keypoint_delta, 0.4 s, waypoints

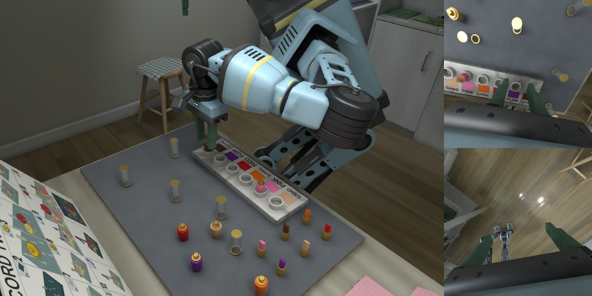R -144 369 1461, 0 100 0, -6 0 100, 110. L -37 487 705, 0 100 0, -62 0 78, 38. Base. Camera 614, 0 59 81, 100 0 0

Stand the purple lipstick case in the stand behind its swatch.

R500500500 L494521334 B500500500
